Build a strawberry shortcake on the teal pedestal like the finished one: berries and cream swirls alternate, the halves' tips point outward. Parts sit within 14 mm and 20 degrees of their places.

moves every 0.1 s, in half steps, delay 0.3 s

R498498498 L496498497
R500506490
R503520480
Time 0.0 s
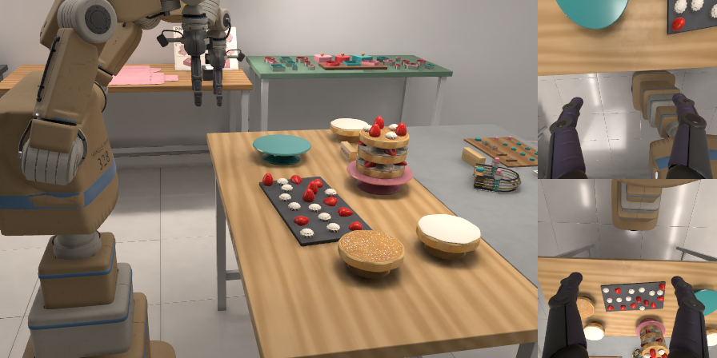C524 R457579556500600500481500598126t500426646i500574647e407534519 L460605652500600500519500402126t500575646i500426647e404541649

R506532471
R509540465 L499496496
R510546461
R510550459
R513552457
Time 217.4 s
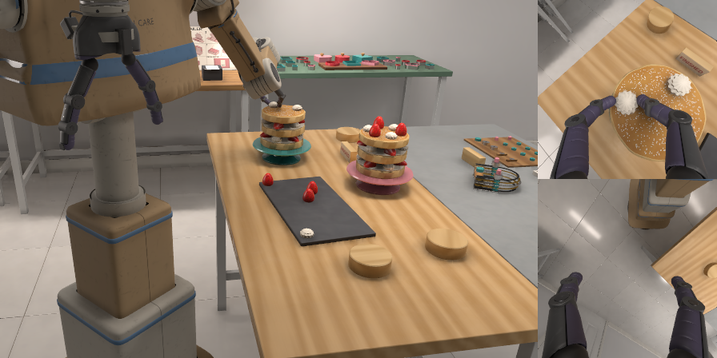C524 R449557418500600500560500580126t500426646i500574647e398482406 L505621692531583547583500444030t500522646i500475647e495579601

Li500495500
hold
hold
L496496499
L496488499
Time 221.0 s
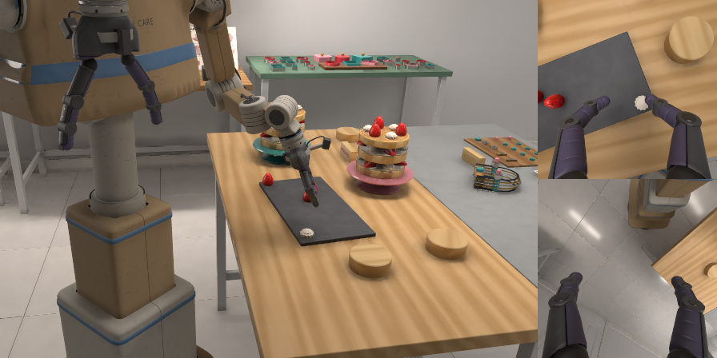C524 R449557418500600500560500580126t500426646i500574647e398481406 L530645543539592500496501400051t500534646i500467647e471589597

hold
hold
hold
hold
hold
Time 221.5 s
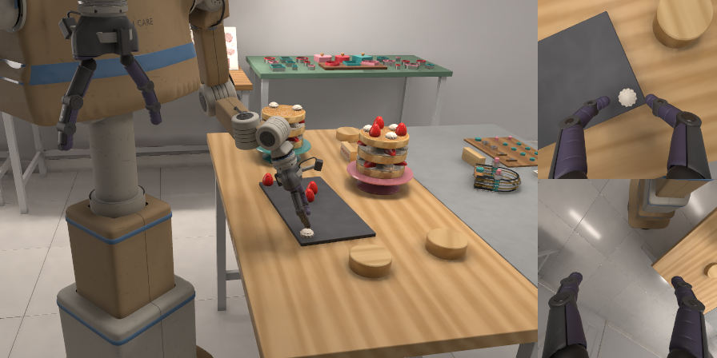C524 R449557418500600500560500580126t500426646i500574647e398481406 L527652539539592498493500400051t500534646i500467647e466591593

L502498502
L504498503
hold
hold
hold
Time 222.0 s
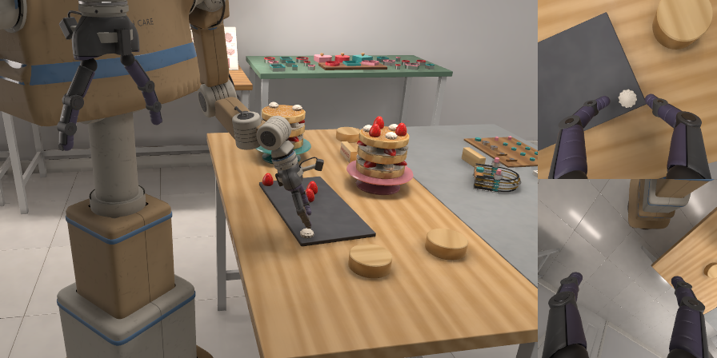C524 R449557418500600500560500580126t500426646i500574647e398481406 L528652539539592497493500400051t500534646i500467647e465591592

L498520502t500495500i500505500
L498542502
L496544501t500495500i500505500
L496534501t500494500i500506500
L498520502t500494500i500506500
L500506502t500494500i500506500
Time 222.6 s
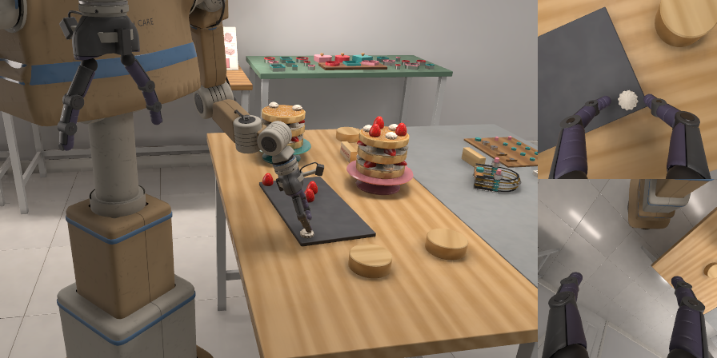C524 R449557418500600500560500580126t500426646i500574647e398481406 L528658539539592498493500400043t500530646i500470647e461592588

Lt500494500i500506500
L498500502t500494500i500506500
Lt500498499i500504499
Lt500497498i500506498
Lt500496499i500508498
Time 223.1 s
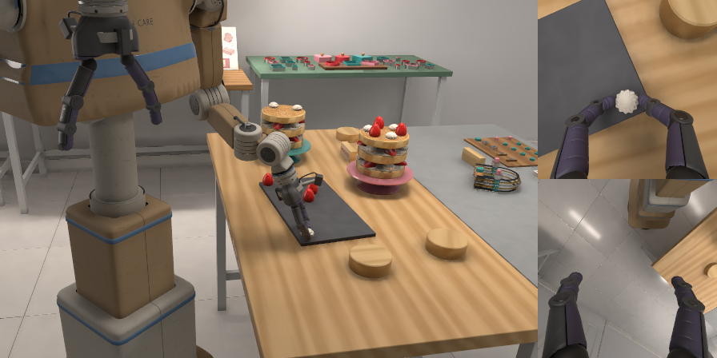C524 R449557418500600500560500580126t500426646i500574647e398481406 L528662539539592498493500400031t500523646i500475647e460592587

Lt500495499
L498496500
L498484502
L500466502
L503448507500498500500
L506434515498494498500
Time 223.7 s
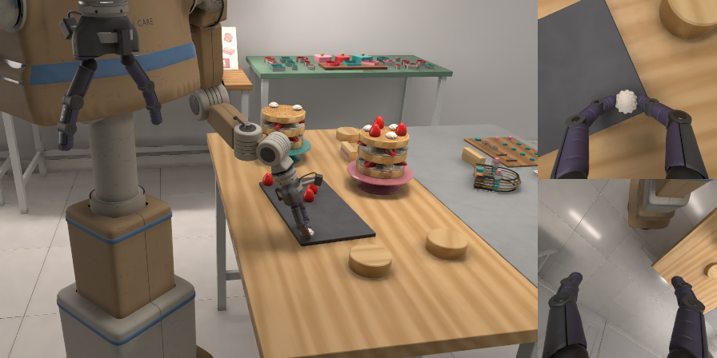C524 R449557418500600500560500580126t500426646i500574647e398481406 L528662539539592498493500400029t500522646i500476647e460592588

L515420537497488495500
L525412560497484493500
L534414580497480491500
L540424593498476490500
L537432601500472488500
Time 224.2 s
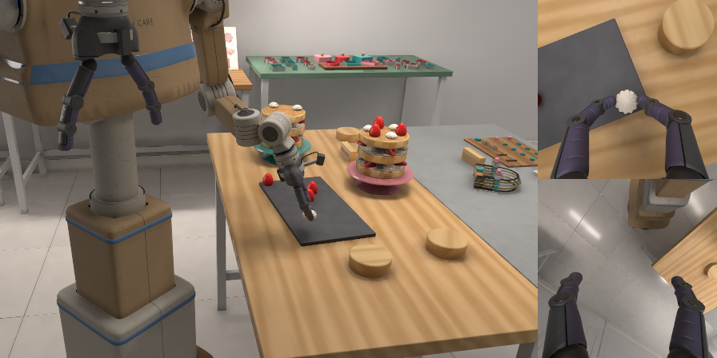C524 R449557418500600500560500580126t500426646i500574647e398481406 L530645545542591498500498400029t500522646i500477647e469589599

L530436610500468488500
L521444612500466488500
L516446618502464488500e502450565
L508450619503464492500
L500454621505462495500
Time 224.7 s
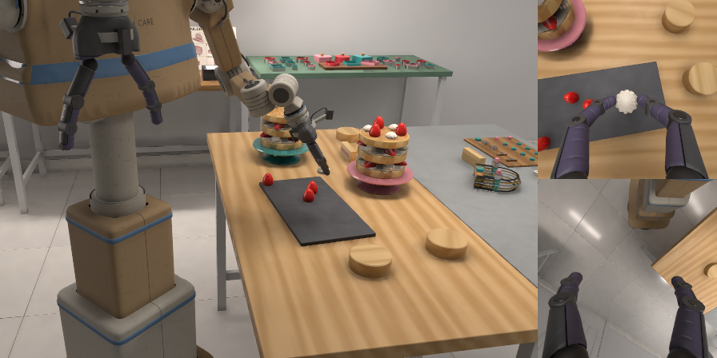C524 R449557418500600500560500580126t500426646i500574647e398481406 L540626572550586508524495403029t500522646i500477647e475577619

L494458622505460497500e479460543
L487460623504458499500e461478529
L477466624502460502500e450494513
L469468627501460504500e446506498
L463474624501460506500e453514489
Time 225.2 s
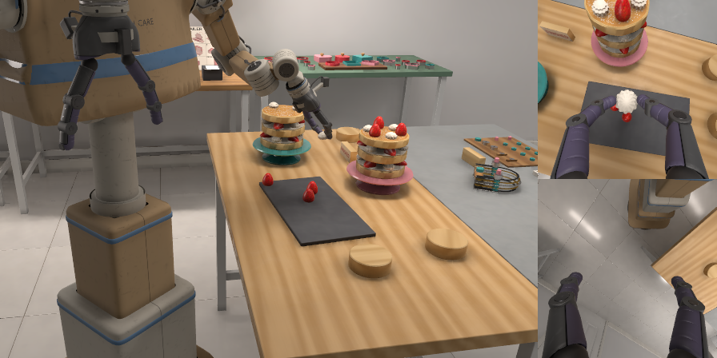C524 R449557418500600500560500580126t500426646i500574647e398482406 L540613603548584526555494416029t500522646i500477647e468568630

L456478627498460510500e461520480
L451482622497464510500e474516482
L445484621495466509500e483516481
L440492618495468509500e491520478
L434500617495472509500
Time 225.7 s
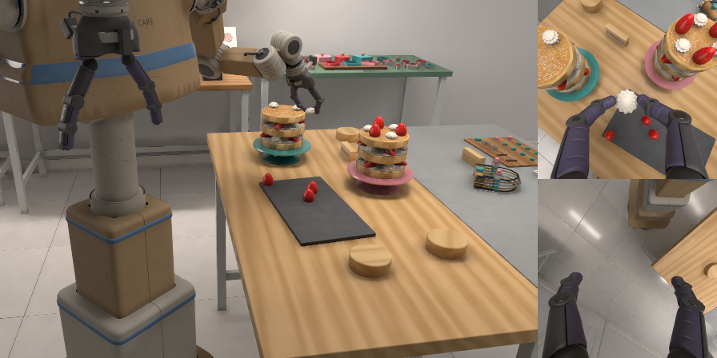C524 R449557418500600500560500580126t500426646i500574647e398481406 L532607633534586537578496438029t500522646i500477647e457572627

L438516604495476507500
L444534589495480505500
L459548558497486504500
L475554529499492504500
L486550512
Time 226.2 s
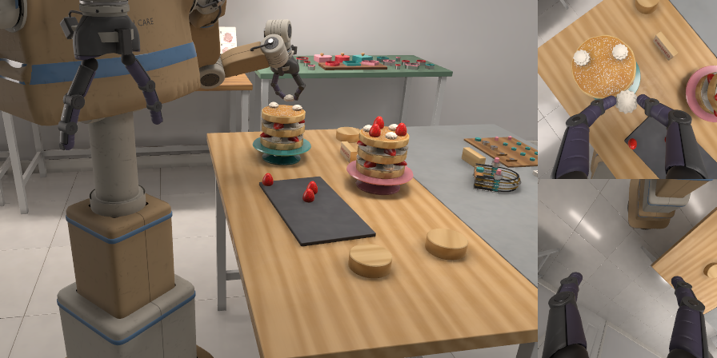C524 R449557418500600500560500580126t500426646i500574647e398481406 L515608666517591537593498463029t500522646i500477647e458579619

L493540503
L494522499
L496506499
hold
hold
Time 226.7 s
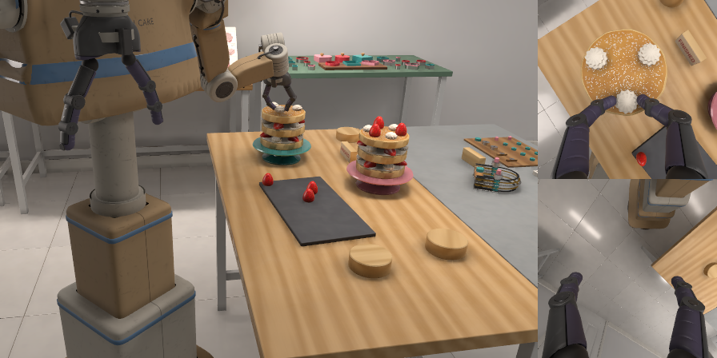C524 R449557418500600500560500580126t500426646i500574647e398482406 L510619672513592536595499467029t500522646i500477647e464585610

hold
hold
L494498499
hold
hold
hold
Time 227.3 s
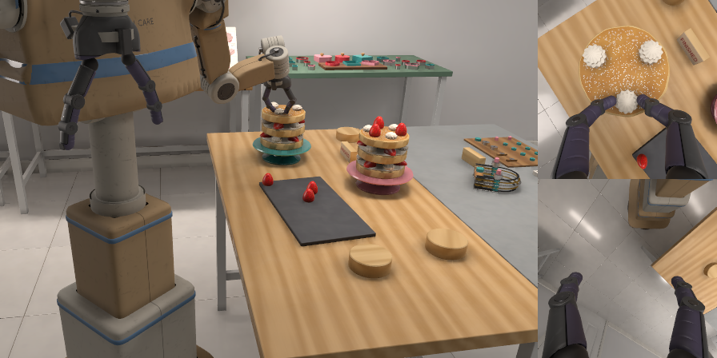C524 R449557418500600500560500580126t500426646i500574647e398481406 L510620672513592537595500467029t500522646i500477647e464585609

Lt500498499i500503499
Lt500499500i500501500
Lt500502500i500498500
Lt500504500i500496500
Lt500512500i500490500
hold
Lt500507499i500494499
hold
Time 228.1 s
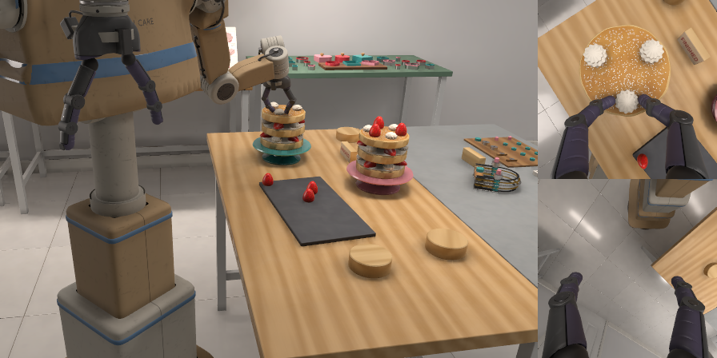C524 R449557418500600500560500580126t500426646i500574647e398481406 L510620672513592537595500467038t500527647i500472647e464585609

hold
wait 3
L496488499
L496474499
L503460496
L509448493500502500500e478476537
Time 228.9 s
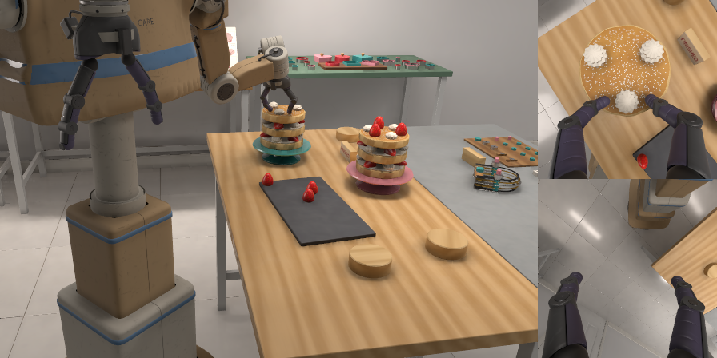C524 R449557418500600500560500580126t500426646i500574647e398481406 L510620672513592537595500468051t500534646i500467646e464585610

L532450478502506500500
L563462459504510499500
L585478444504514499500
L594496437505518497500
L588516426507520495500
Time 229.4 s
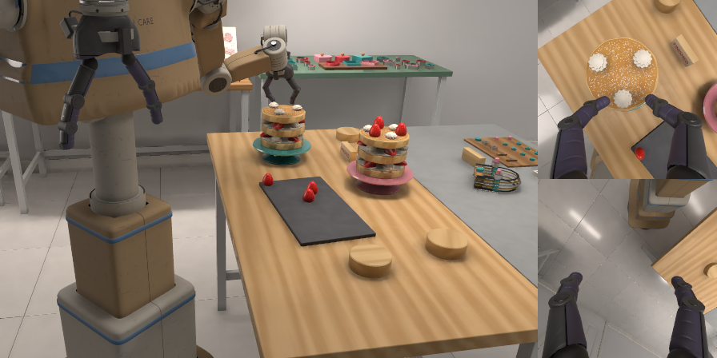C524 R449557418500600500560500580126t500426646i500574647e398481406 L515610669513592538594501465051t500534646i500466646e460579619

L568532413507522495500
L547542402507524495500
L530550395505526493500
L512556395505526493500
L498560394505524491500
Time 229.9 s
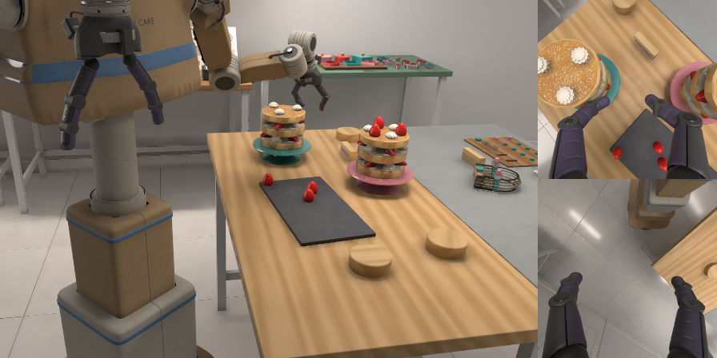C524 R449557418500600500560500580126t500426646i500574647e398481406 L537612652521589541587502451051t500534646i500466646e468579618

L483562398505522491500
L473566397503522492500
L470564406503518494500
L470564417503514494500
L479560440501510496500
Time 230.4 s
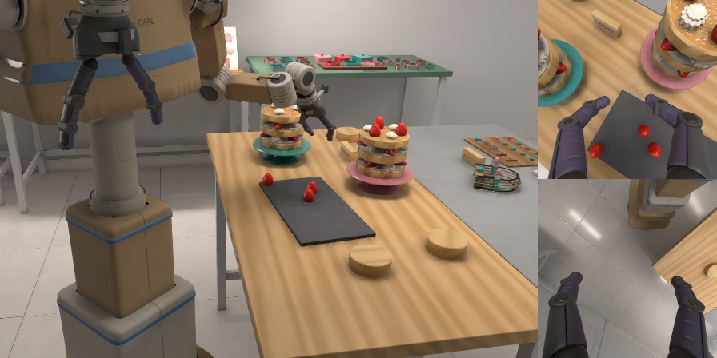C524 R449557418500600500560500580126t500426646i500574647e398481406 L540630621536584540573501432051t500534646i500466646e458587605

L487556466500506498500
L492540487
L496518497
hold
hold
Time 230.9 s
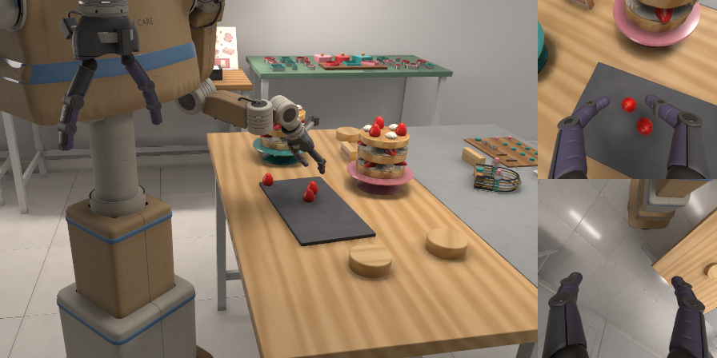C524 R449557418500600500560500580126t500426646i500574647e398481406 L535647604542582538566501425051t500534646i500466646e449590593

hold
hold
hold
L499498504
hold
hold
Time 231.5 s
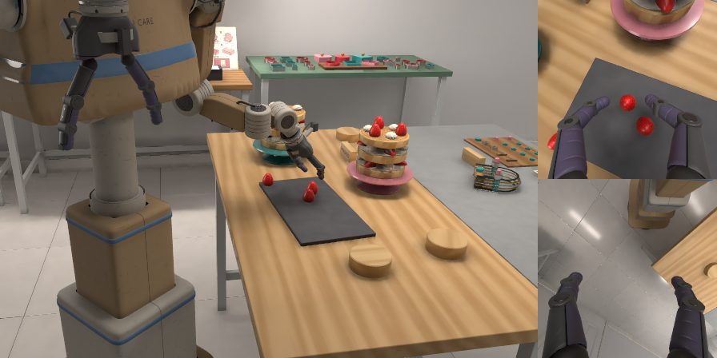C524 R449557418500600500560500580126t500426646i500574647e398481406 L535649604542582538566500425051t500534646i500466646e449590593

hold
L498526502t500496500i500505500
L498552502
L498556500t500496500
L498542500t500496500i500504500
L498526500t500496500i500505500
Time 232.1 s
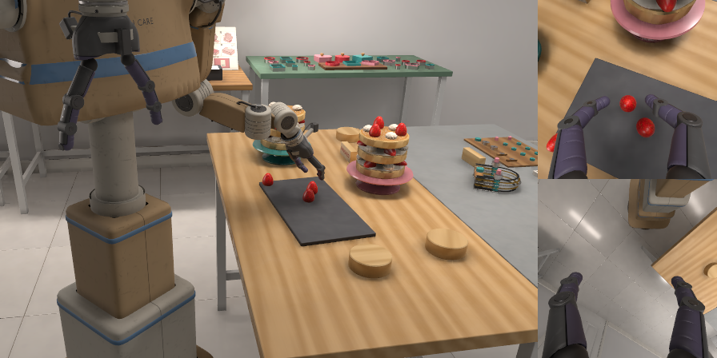C524 R449557418500600500560500580126t500426646i500574647e398481406 L535653604542582538566501425047t500532646i500468646e448591590

L498510500t500496500
L498500502t500496500i500504500
Lt500496500i500504500
Lt500496500i500504500
Lt500496500i500504500
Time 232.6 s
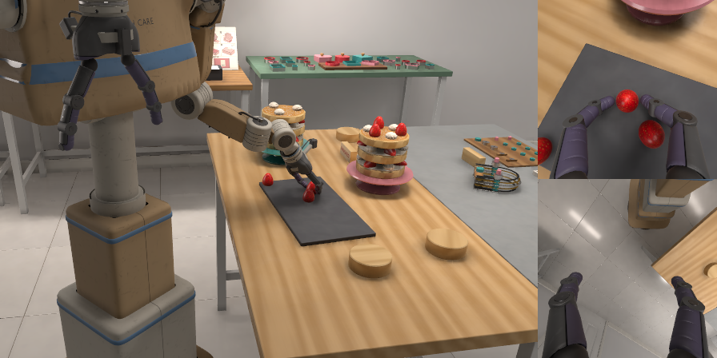C524 R449557418500600500560500580126t500426646i500574647e398481406 L535662604542582538566500425035t500526646i500475646e449591588

Lt500499499i500503499
Lt500499499i500504499
L498496502t500497500i500505499
L498484502t500496500
L498468502
L497454504e499498518
